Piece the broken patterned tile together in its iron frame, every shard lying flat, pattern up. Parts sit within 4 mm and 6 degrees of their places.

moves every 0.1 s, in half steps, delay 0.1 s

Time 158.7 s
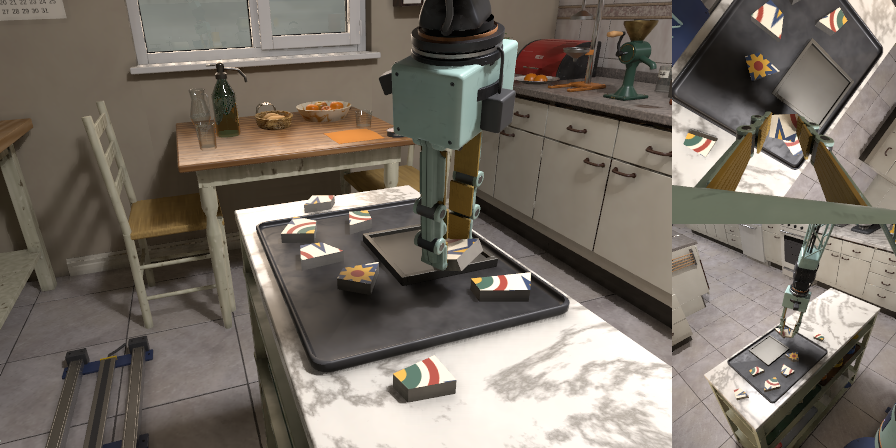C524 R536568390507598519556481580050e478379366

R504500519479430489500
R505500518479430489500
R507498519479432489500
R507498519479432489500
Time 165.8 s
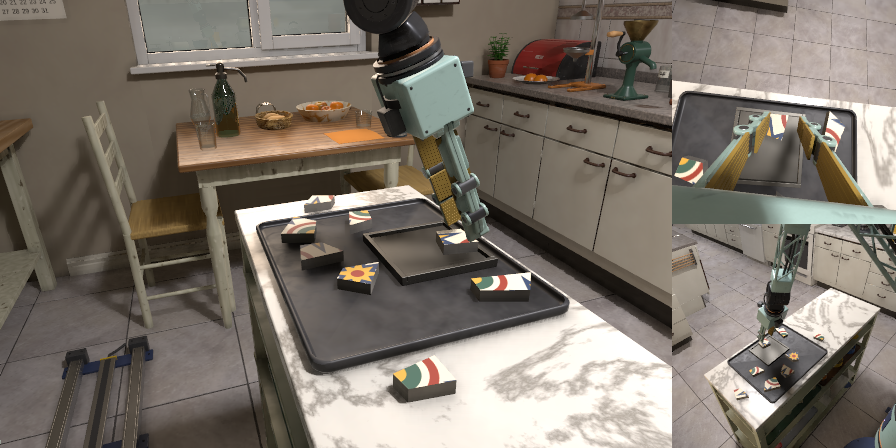C524 R548572414534594509536496407067e476384389

R507502459498466511500
R507500474501474506500
R504500483502480504500
R505502484503484502500
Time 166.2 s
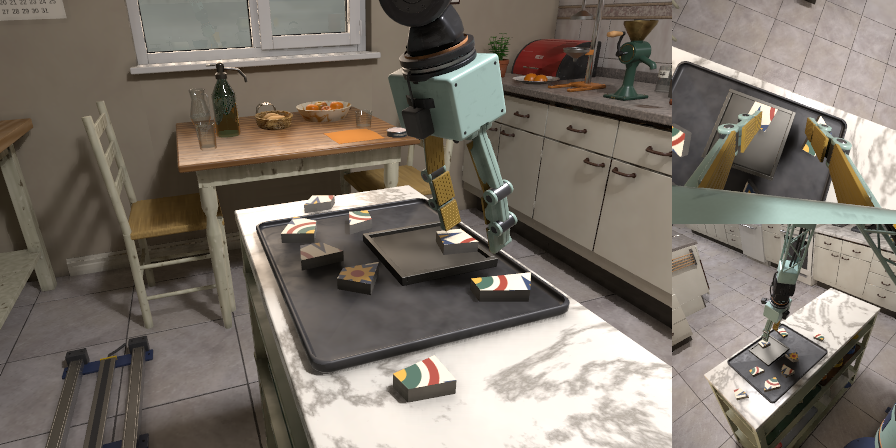C524 R549572408527595513553497416087e479385381

R506502483503484502500
R505502482502484501500
R506502476503478502500
R506502468506470502500
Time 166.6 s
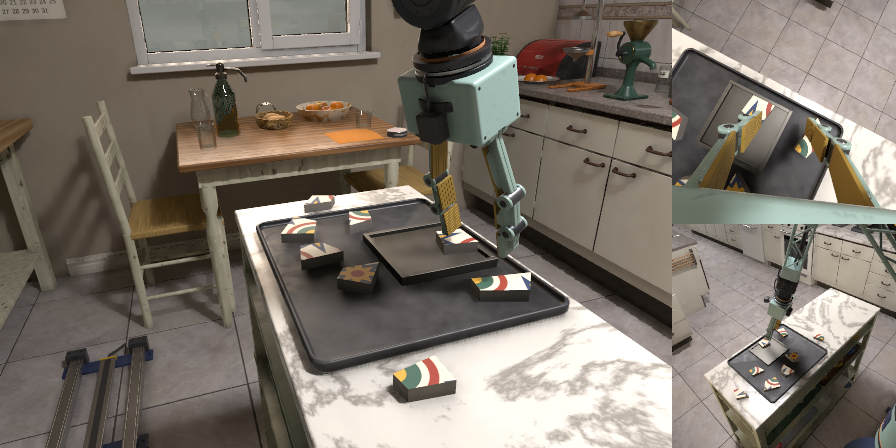C524 R550573405524596518563499423087e481386375

R510502459510464499500
R510502456511460498500
R512500455513458494500
R512500455515458491500
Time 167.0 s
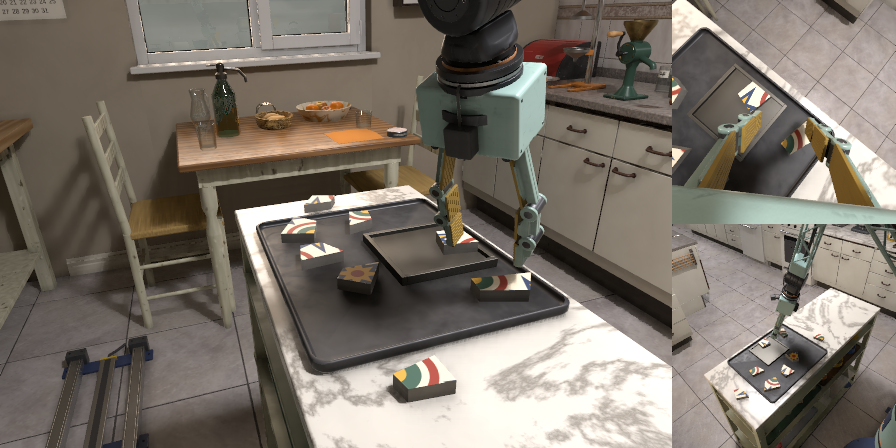C524 R552573397518594529581502442087e486388362

R510502459517462489500
R506504468513474492500
R504502479509484494500
hold
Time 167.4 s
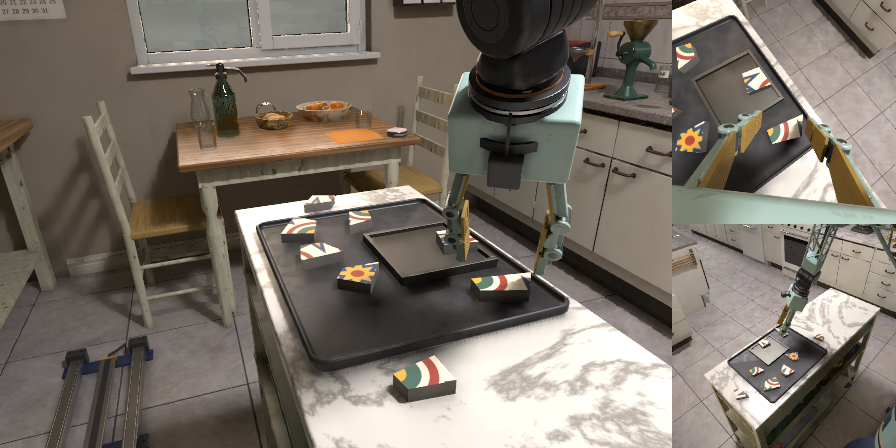C524 R554573389516590541593501463087e490391351

R502500497501498498500
hold
R500500500
R500502500
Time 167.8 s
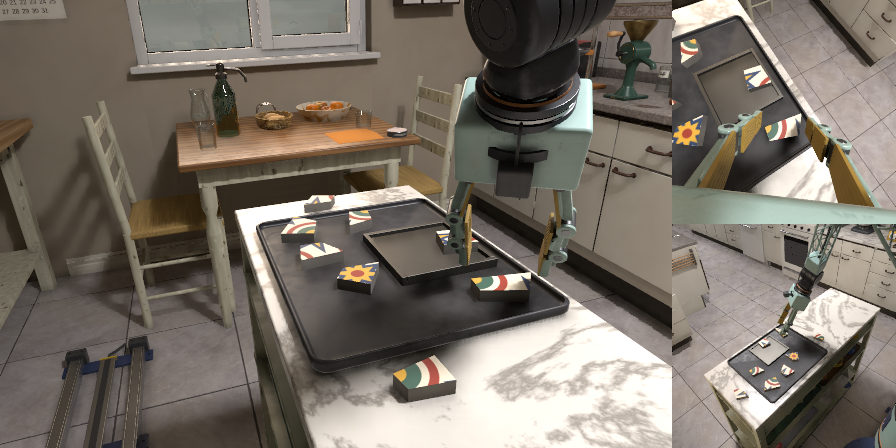C524 R554573388516589542594500465087e490391350

R499516502
R500532500
R500534500
R498526499
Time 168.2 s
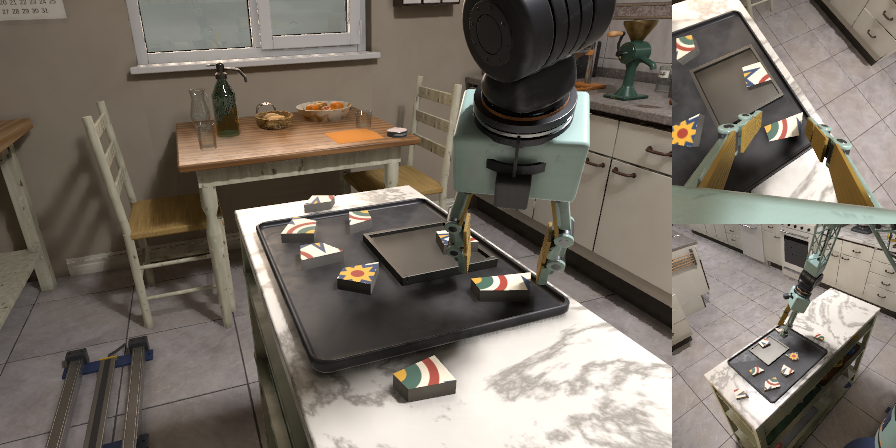C524 R554578389516589542593500465087e493395350

R500514500
R500508500
hold
hold
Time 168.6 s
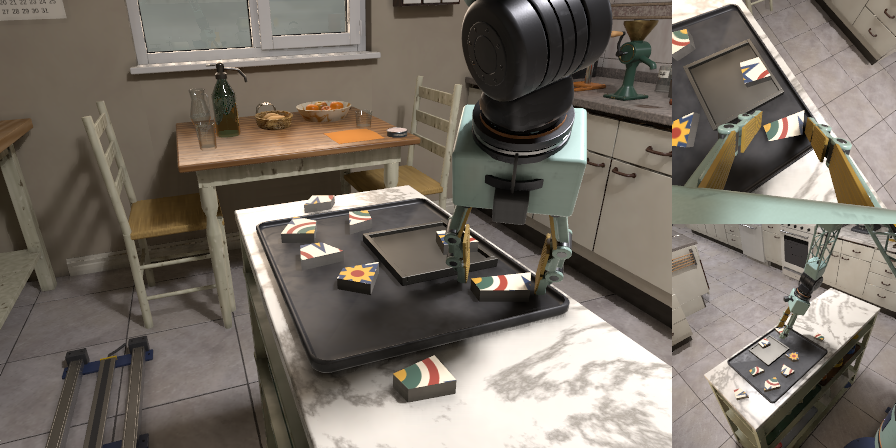C524 R554580388516589542593500464087e494397350

hold
R500500500500500500482
hold
hold
hold
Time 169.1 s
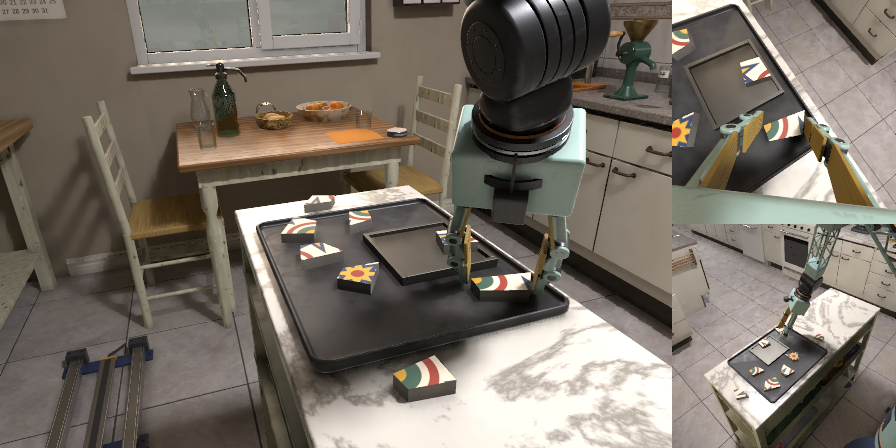C524 R554580388516589542593500464076e494397350

hold
hold
R500476500500500500493
R500452500500502500504
R499442502498510503500
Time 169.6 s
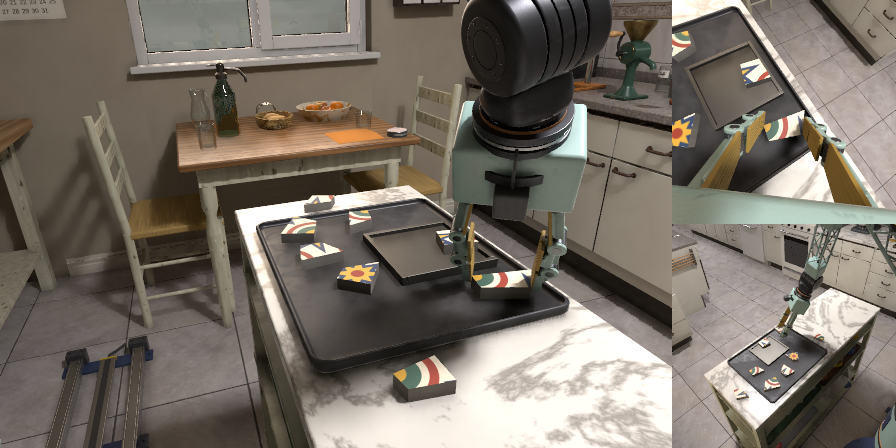C524 R554574388517589542593500463075e492393350

R498456506497522505500
R497478512493538507500
R495492516490552508500
R496500517488560507500
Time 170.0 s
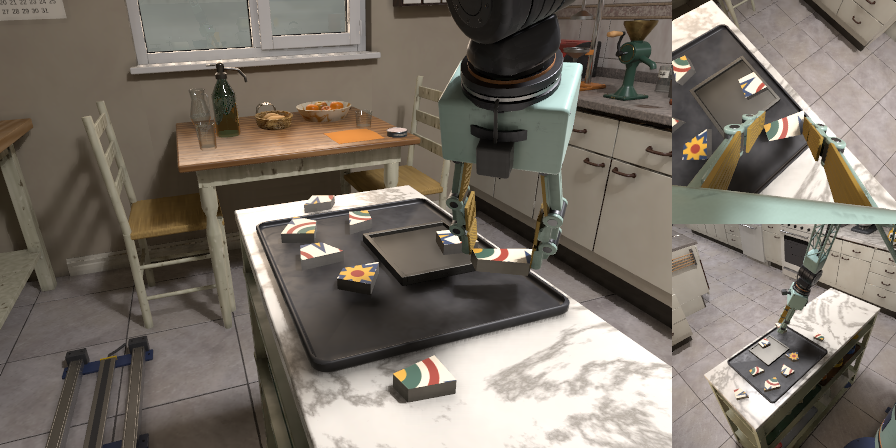C524 R554570391523592533578503437075e485386356

R495502516488562507500
R494502517490562505500
R495502518490562505500
R495502518489562502500
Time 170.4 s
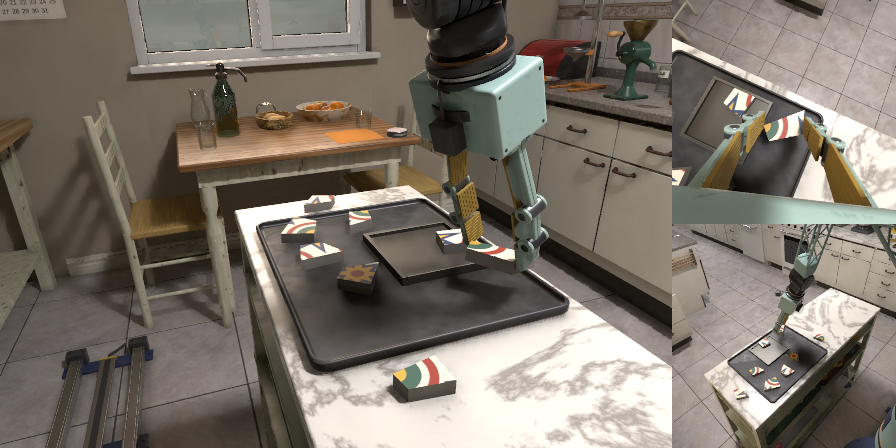C524 R553570394530594515543501410075e481383369

R495502516489562502500
R495502516490562501500
R492504516491562499500
R502496518491564496500
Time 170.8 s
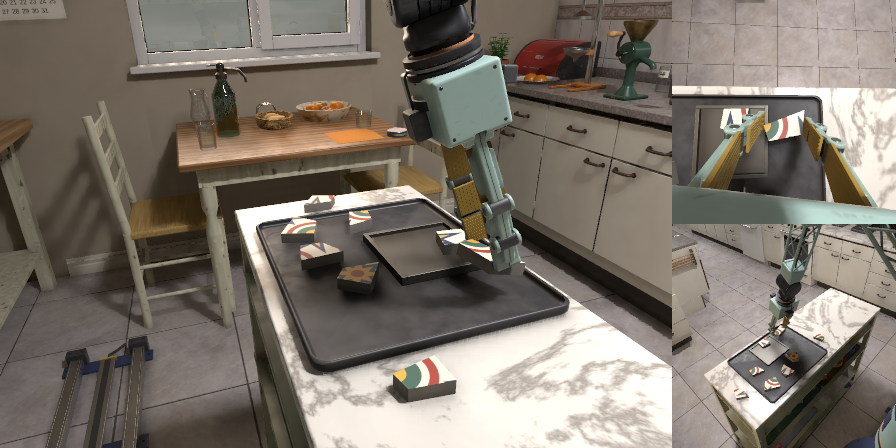C524 R552570397532595499507497400075e477384382

R492506516491566496500
R494502517491564496500
R495502518493564493500
R495502518493564493500
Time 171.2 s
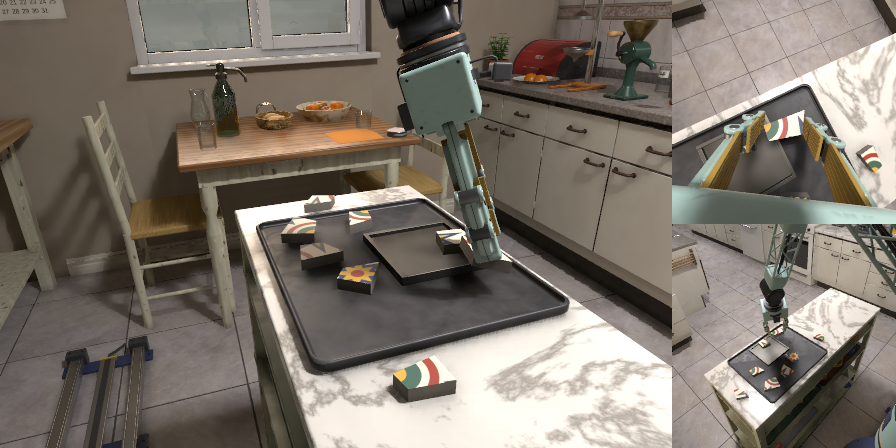C524 R550571400529593478455493411075e476387395

R495502518494566491500
R495502518495568492500
R494504517495568492500
R495504516495568492500
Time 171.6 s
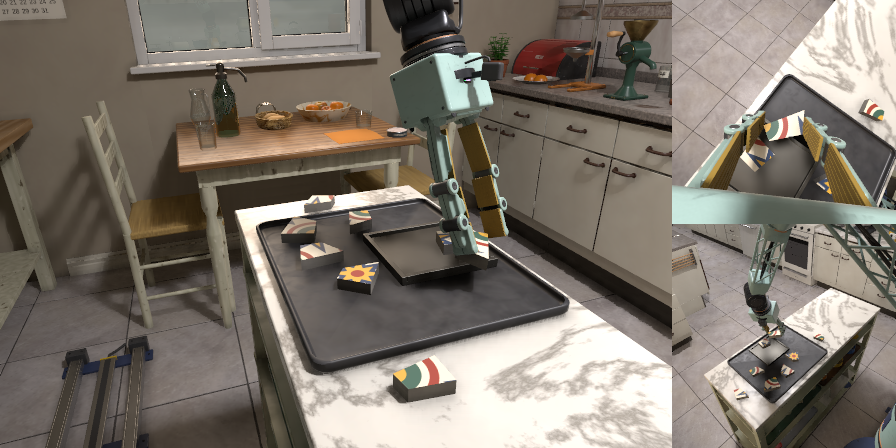C524 R549572404521591465422494438075e477394405

R494504517495568492500
R495502518497570493500
R494502517497570493500
R497504515497566493500
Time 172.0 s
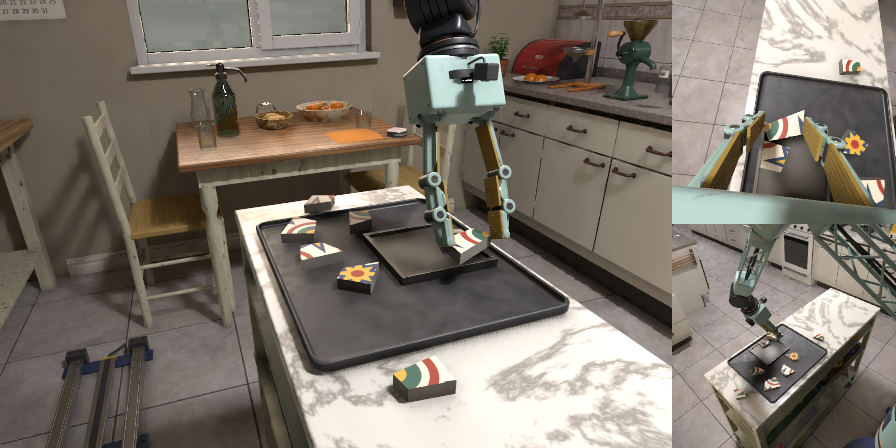C524 R548572408503589455401498490075e481402410

R497504512498560496500
R499502509499544497500
R498502506500528500500
hold
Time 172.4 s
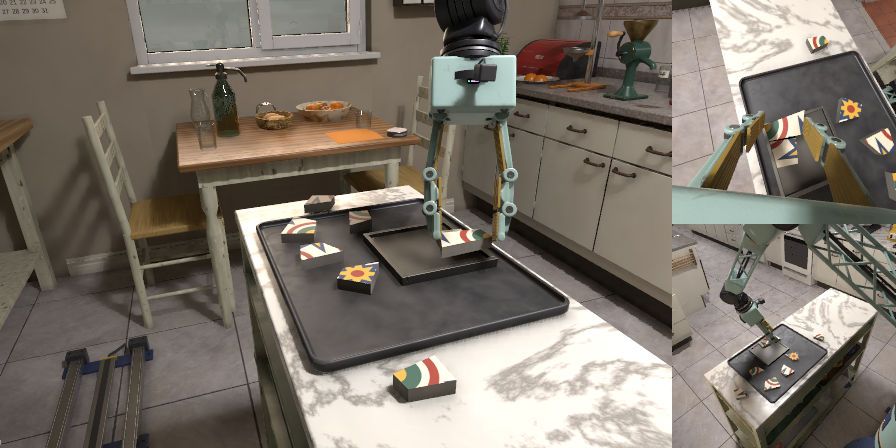C524 R547573409492589455401500517075e486408410

R500500500500504500500
hold
hold
hold
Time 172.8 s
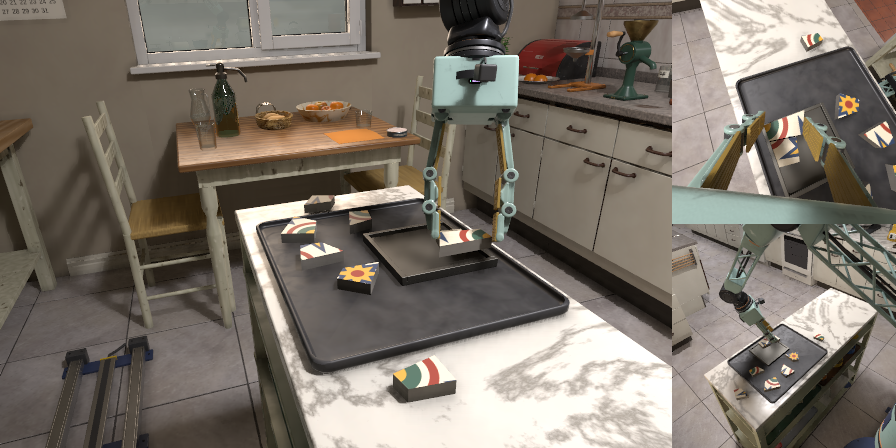C524 R547573409491589455402500519075e486409410

R500502500
R499506497
R499510497
R500510500
R499510502
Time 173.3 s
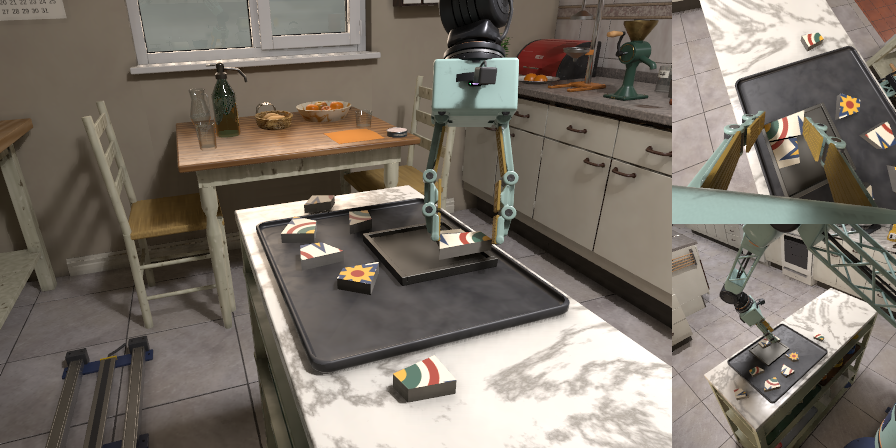C524 R547574409491589455402500519075e487410410

R498510503
R498510503
R499508502
R500508500
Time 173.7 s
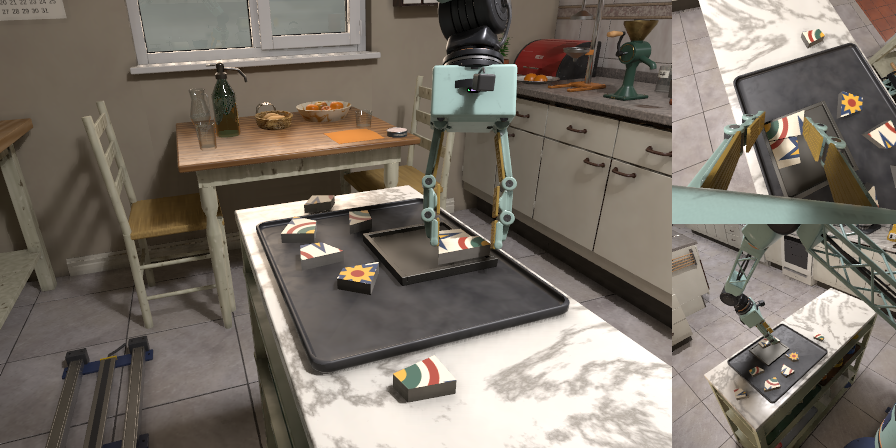C524 R547576410491589455402500519075e487411411

R500508500
R502508501
R503506499
hold
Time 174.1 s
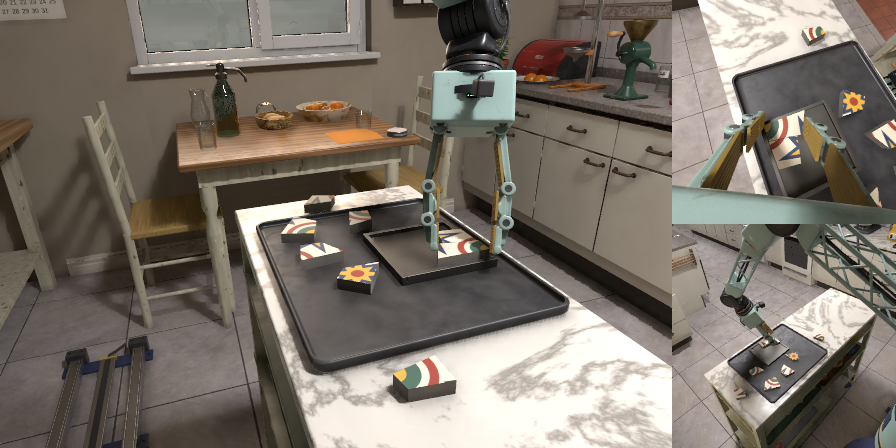C524 R547578410491589455402500519075e488412412

R501502498
hold
hold
R500502500500500500510
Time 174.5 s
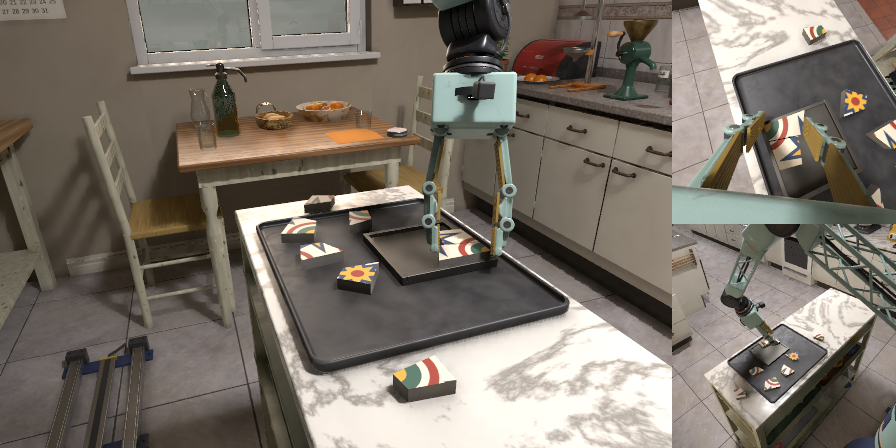C524 R547578410492589455402500519075e488412411

R500502500500500500505
hold
R500500500
hold
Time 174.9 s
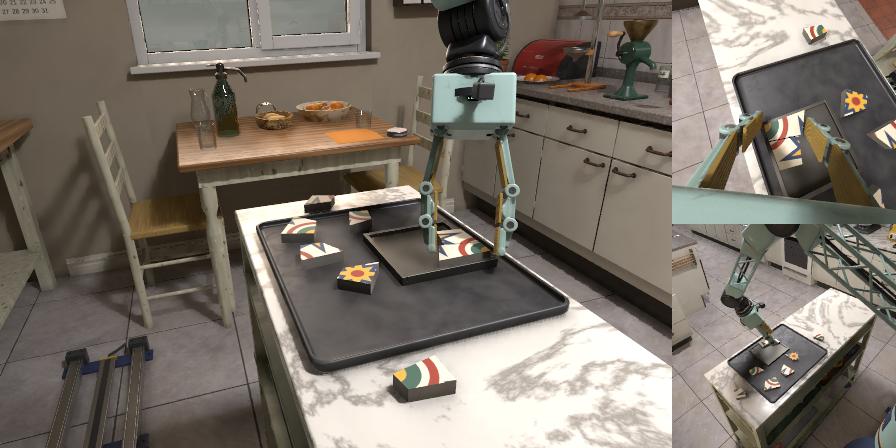C524 R547578409492589455402500519081e488413411

hold
hold
R500486500
R500472500
R497464501504506501500
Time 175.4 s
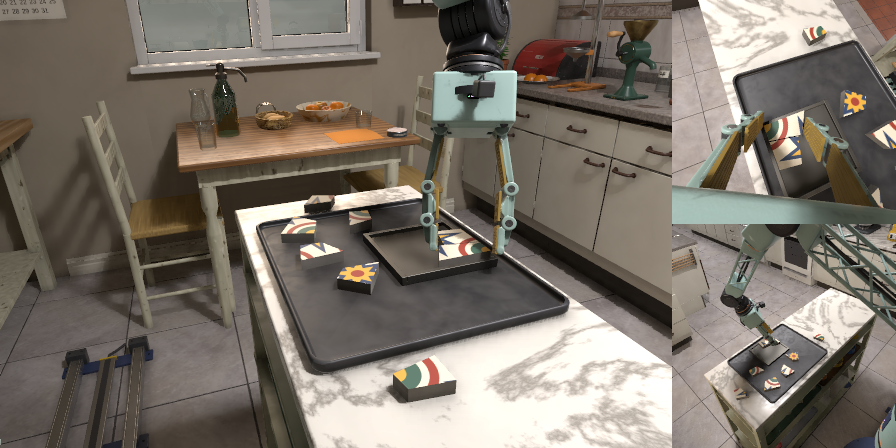C524 R547576410492589455402500519081e487411411

R491470499510516499500
R483480496517536499500
R476488494524554499479
R474494493529566500500
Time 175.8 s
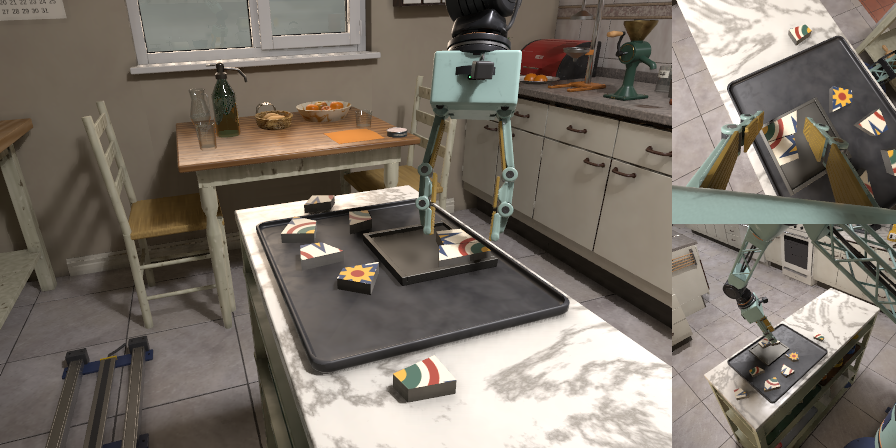C524 R544571409485593467408499540081e486404403

R471496493529570502500
R470496495529572502500
R470498495528572504500
R471498493524572506500
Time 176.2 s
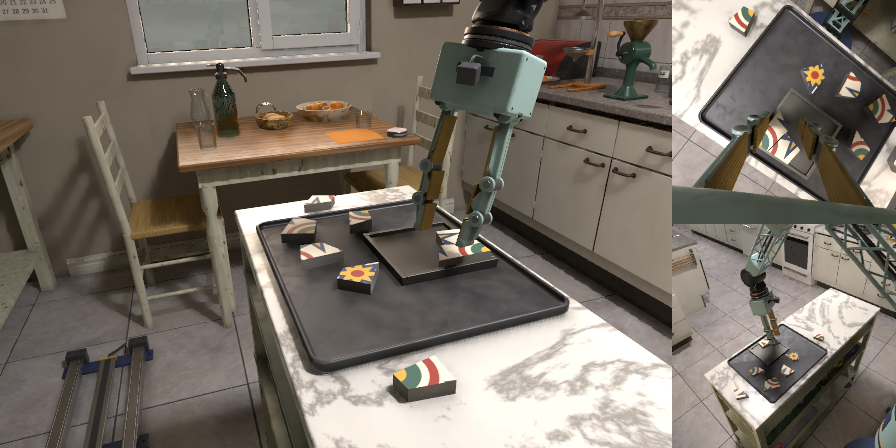C524 R537570408475597498443487581060e488398388

R471498493523572508500
R471500493521574511500
R469498492518574512500
R471498493516574513500
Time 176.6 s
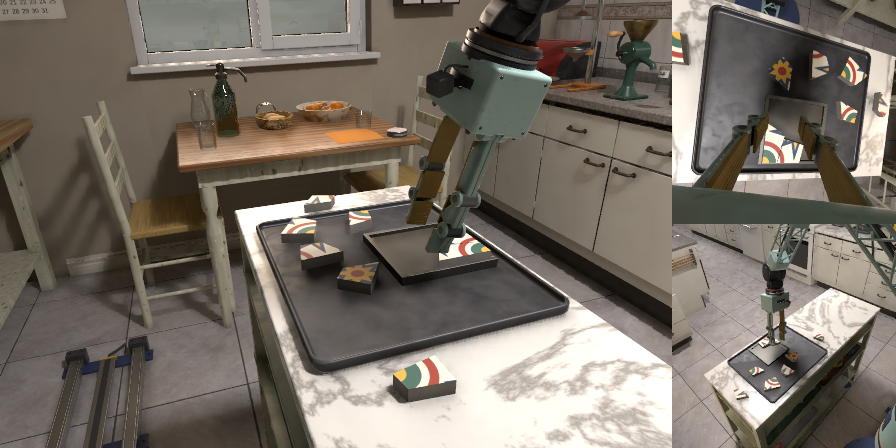C524 R532570407474594520484475596060e488393374

R471500493516572513500
R469502492513572513500
R469502492511572517500
R471500493508570517500
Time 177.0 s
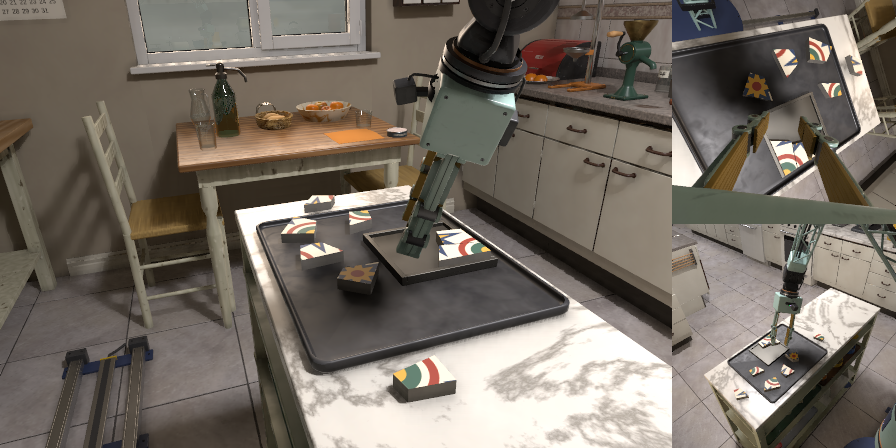C524 R525570405481590539536469588060e488390364

R472502491505568518500
R469502492502566518500
R469502492502566518500
R471504493501564517500
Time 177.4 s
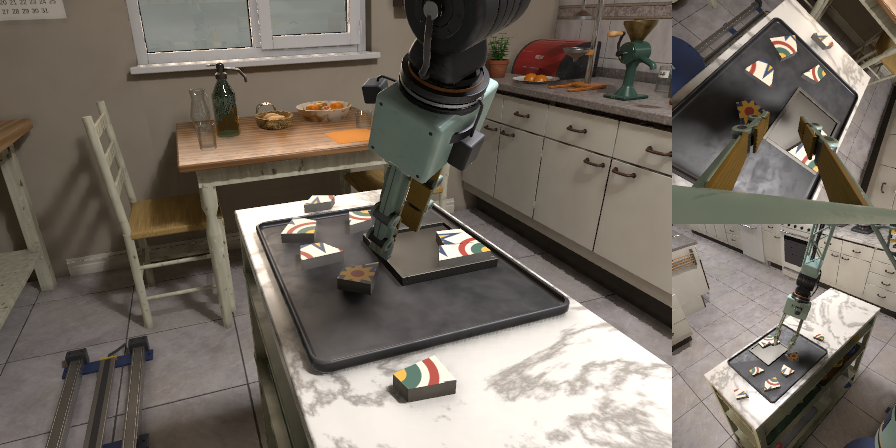C524 R519571403493587548580476555060e485387359

R471504493498562518500
R471504493495560518500
R469504492495558518500
R469506492494556517500
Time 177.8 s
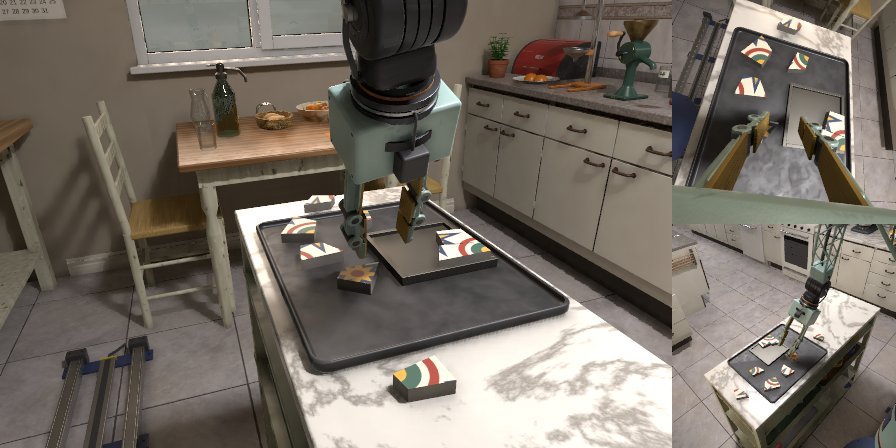C524 R513572402503588547598488516060e482383358

R471506493494556517500
R473506494492552516500
R476506494493546515500
R481506497493532510500
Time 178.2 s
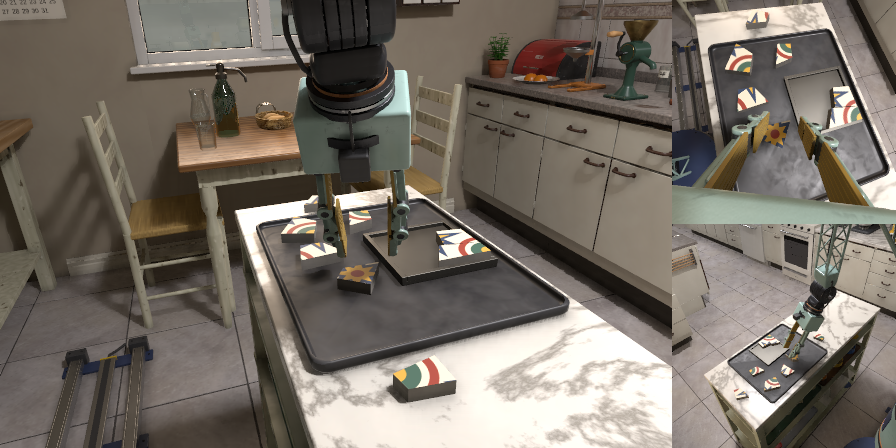C524 R508573401509591541599498483060e479380362

R488504497496518507500
R494500498498508503500
hold
hold
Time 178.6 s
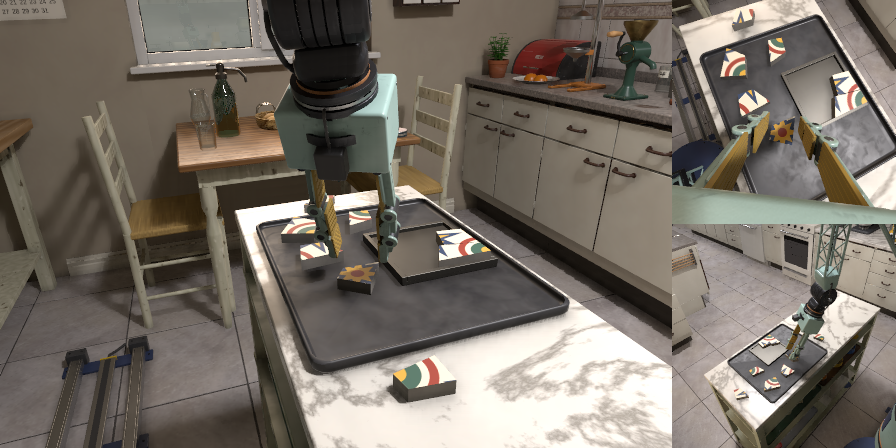C524 R506573400510592539597500474060e478380364

hold
R502518501
R500532500
R502534501
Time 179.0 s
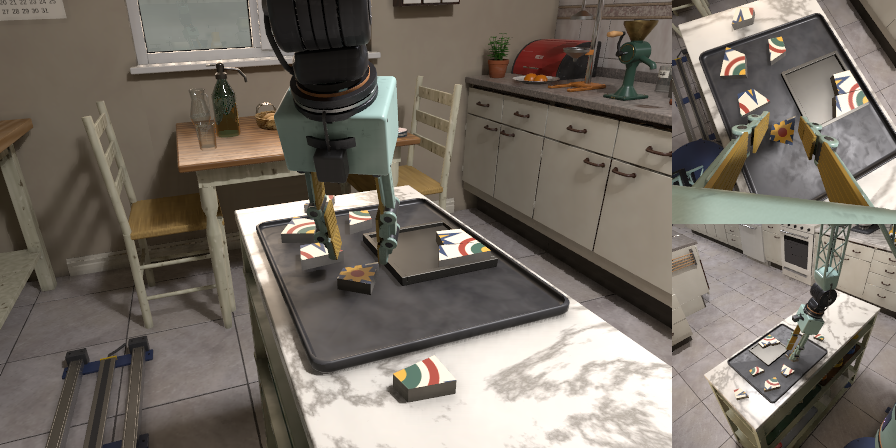C524 R507577400510592539597500475060e481382364

R498524499
R500512500
R500508500
hold
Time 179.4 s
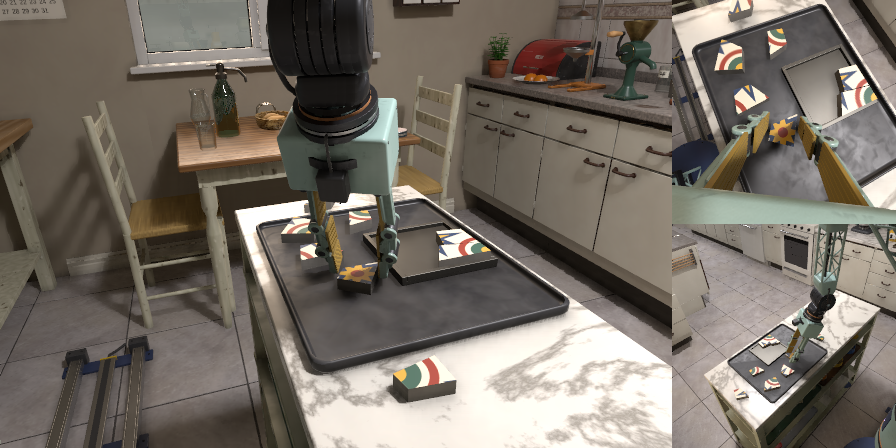C524 R507580400510592539597500475060e484386365

hold
R500502500
R500502500500500500483
hold
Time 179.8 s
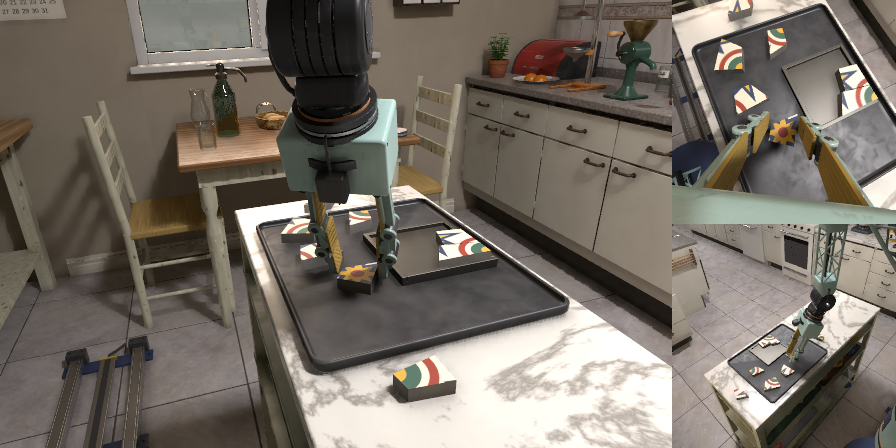C524 R507580400510592539597500474057e484386365

hold
hold
hold
hold
R500474500500500500493
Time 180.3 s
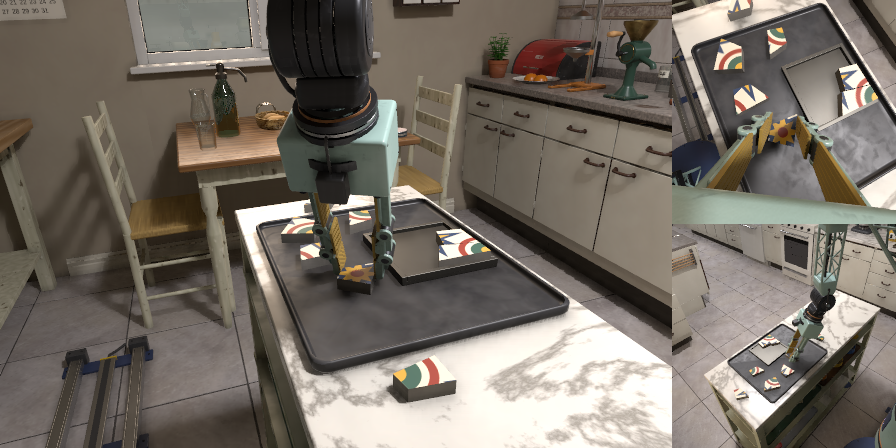C524 R507580400510592539597500475048e484386365

R502452501500498500504
R502442504501492498500
R511456509505482496500
R521474516510468495500
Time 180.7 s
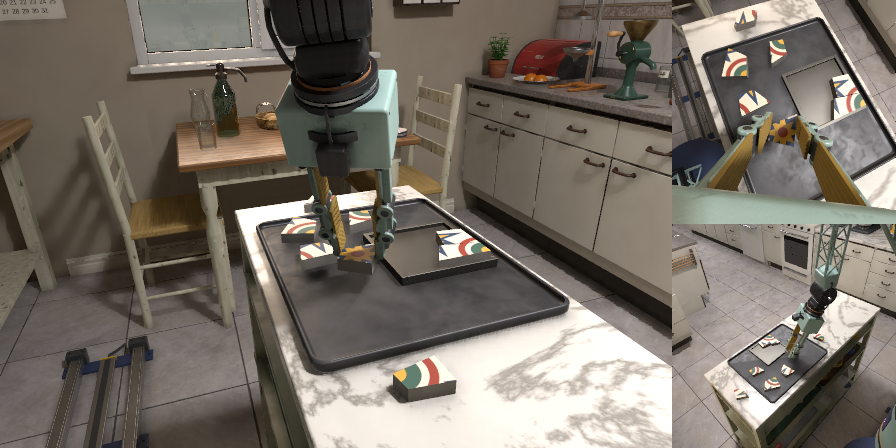C524 R508571401510591540598498480048e476378363

R524486518515454495500
R529496521516446494500
R529500521514442493500
R529500521514442490500
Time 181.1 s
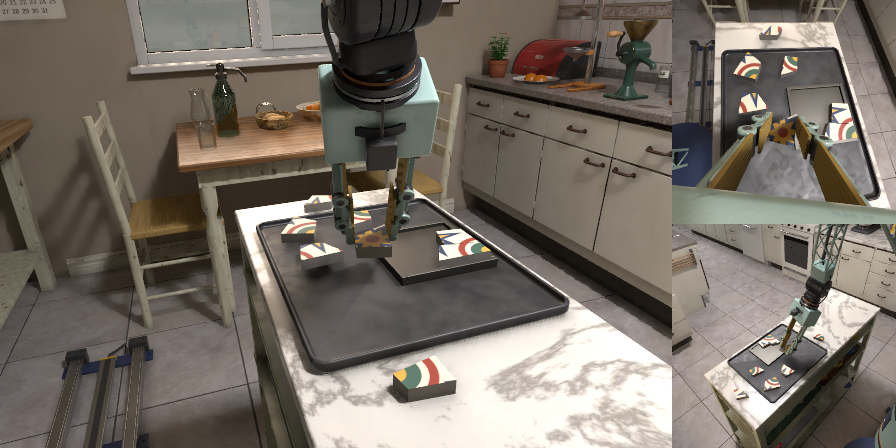C524 R513569405497587549598494516048e481382360

R529500521511440490500
R529500521509438489500
R528502523505436489500
R528506523502434489500
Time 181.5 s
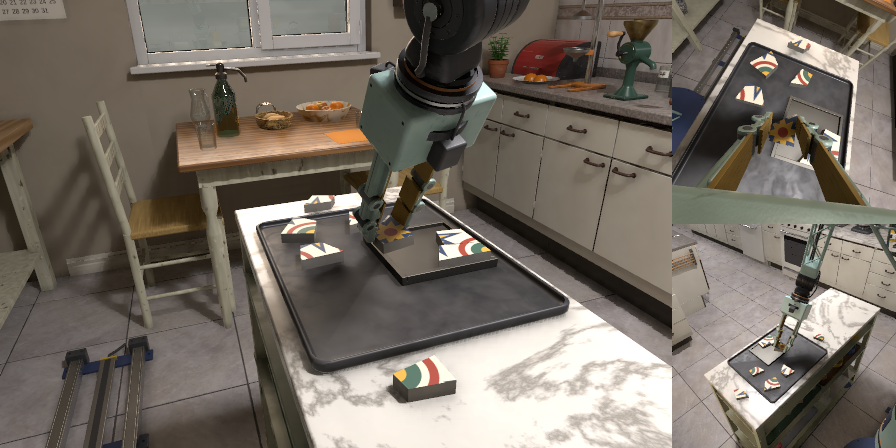C524 R519569410480585549581486557048e488389362

R529506521498434489500
R531508522494432491500
R528508523491430492500
R530510524487428491500
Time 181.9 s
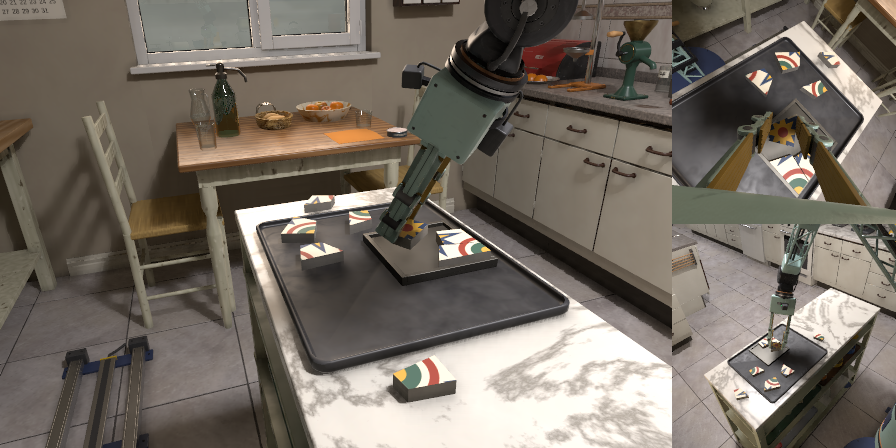C524 R524570414464587533543485589048e492397373

R528510523484430492500
R526510522481434492500
R523510520480440494500
R516508515482456495500
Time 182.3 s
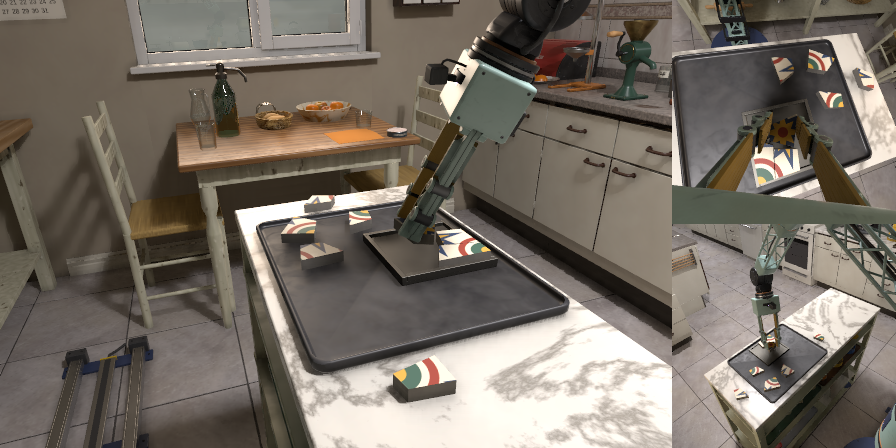C524 R530572418458591504497494600048e493405389

R510504511488472497500
R504502505495488497500
R501500503499496497500
hold
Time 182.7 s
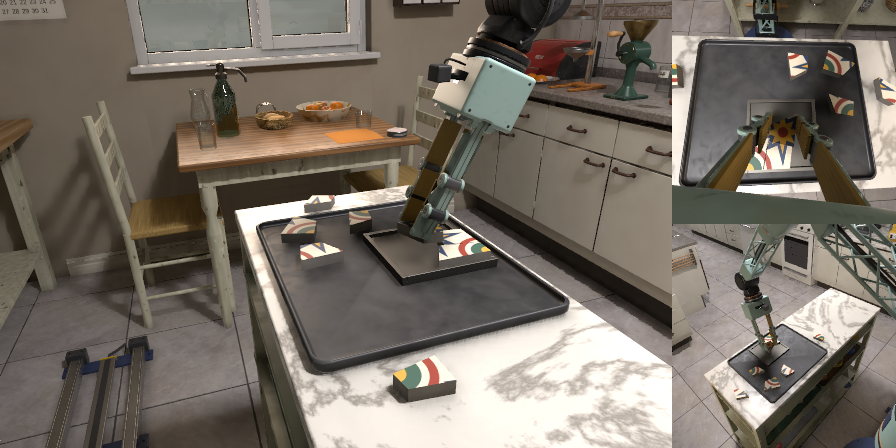C524 R531573419461592493484500599048e492407396

hold
R500500500
R500502500
R498506499
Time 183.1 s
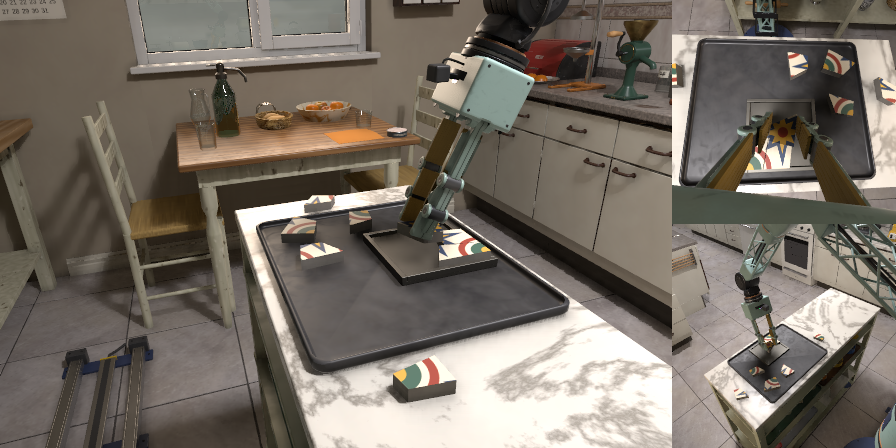C524 R531573419461592493484500599048e492407396

R498510499
R500510500
R502510501
R503508499
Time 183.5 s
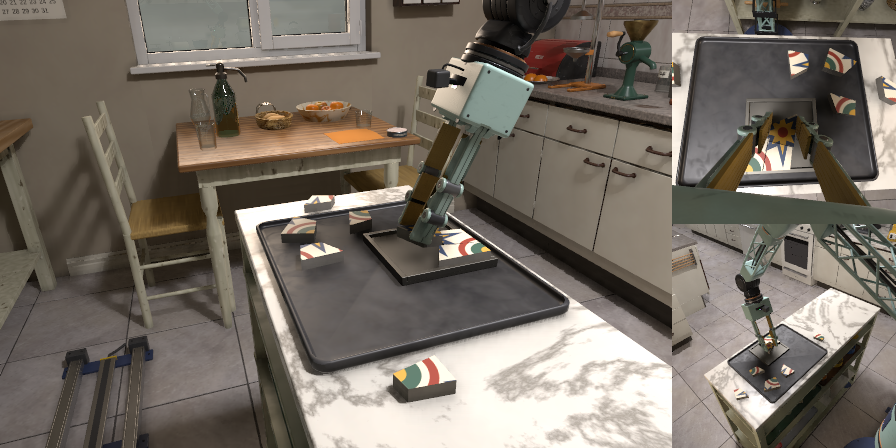C524 R531575419460592494484500599048e493409396

R501510498
R500508500
R500510500
R500508500
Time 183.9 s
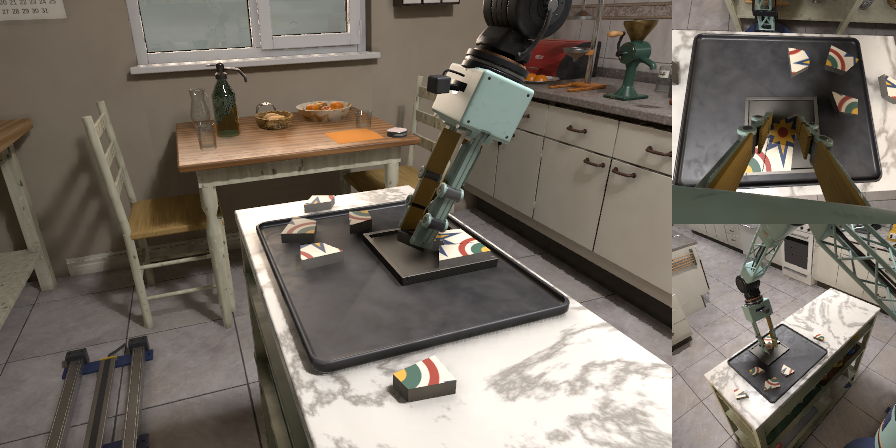C524 R531577419460592494484500599048e493410396

R500508500
R500506500
R500506500
hold
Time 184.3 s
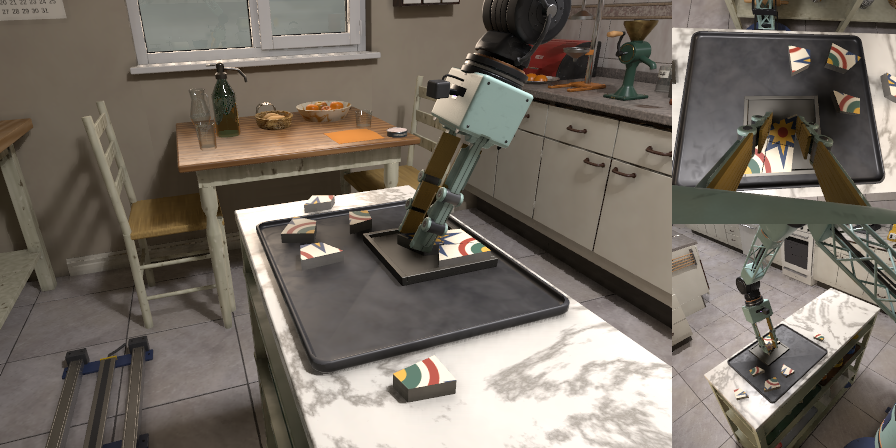C524 R531578419460592493484500599048e494411396

hold
R500500500500500500510
R500500500500500500506
hold
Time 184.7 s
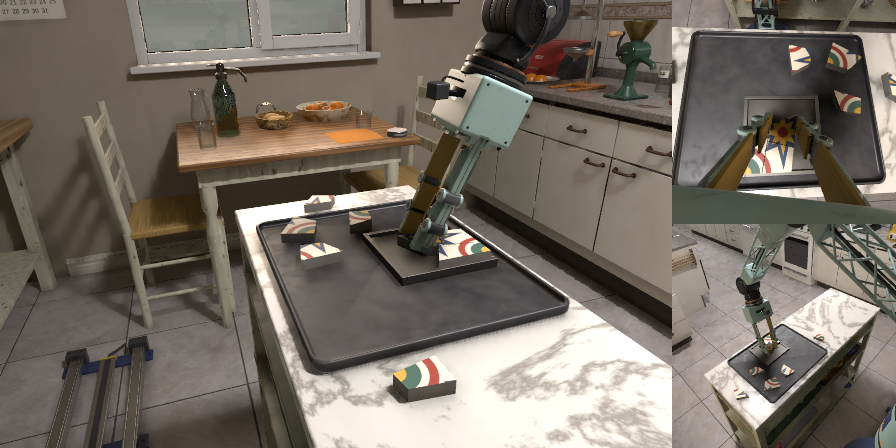C524 R531578419461592493484500599054e494411396

hold
hold
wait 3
R500486500
R500472500500502500500
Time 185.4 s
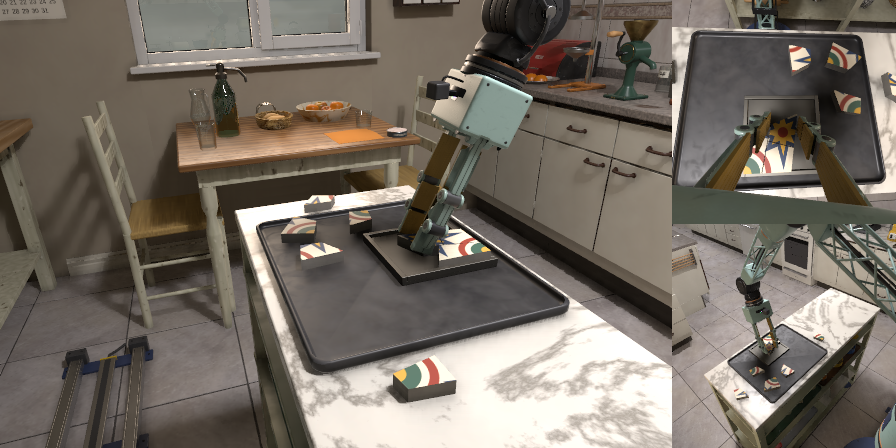C524 R531578419461592493484500599054e494410396

R496466499502508501500
R487472498506516502500
R472480499514536504500
R459484497521554504525
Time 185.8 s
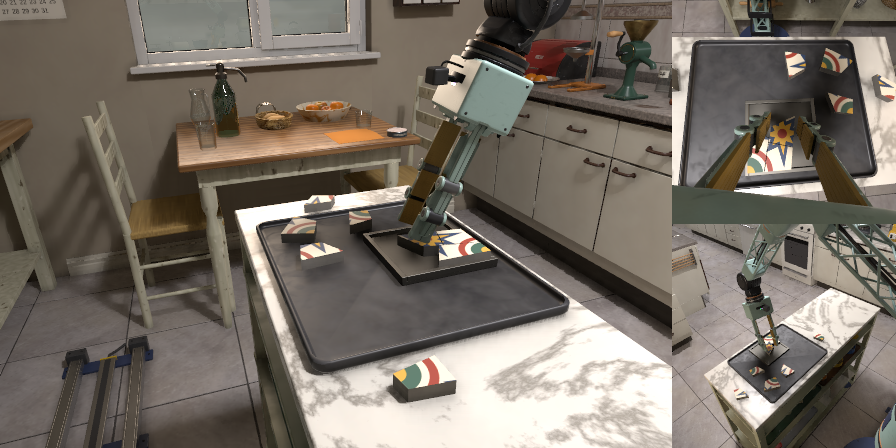C524 R530572419460592499492498600054e491404391

R451492494522566507500
R448492495521572509500
R450496496516572508500
R449498493512570508500
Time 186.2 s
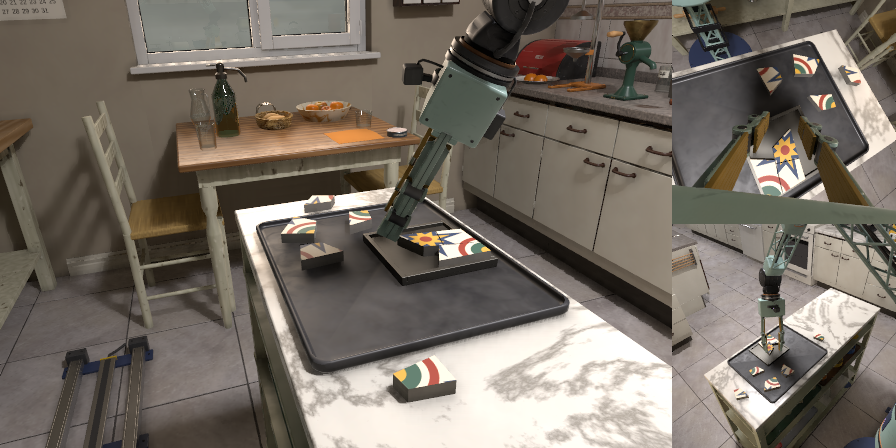C524 R520571418463589528538486592073e489395376

R448500495506570509500
R448500495502568511500
R448502495496564509500
R448504495492560509500
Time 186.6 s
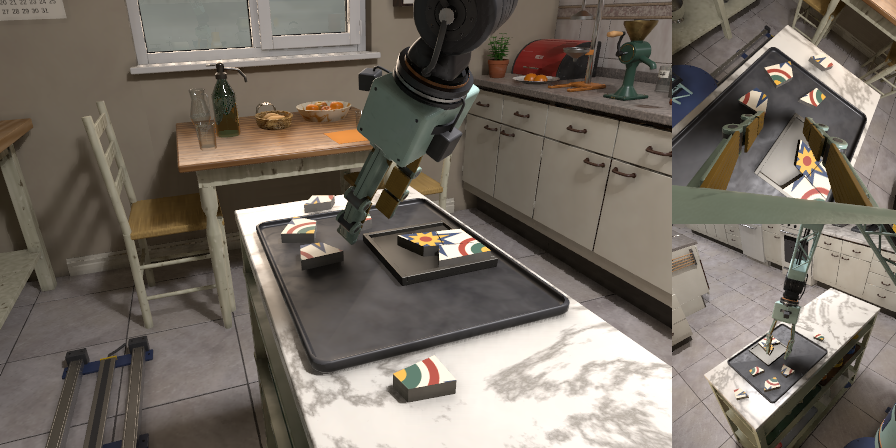C524 R509571417477586546577487562079e485388369

R448506495489556510500
R449508493485552509500
R451510494483546508500
R456508495484540506500
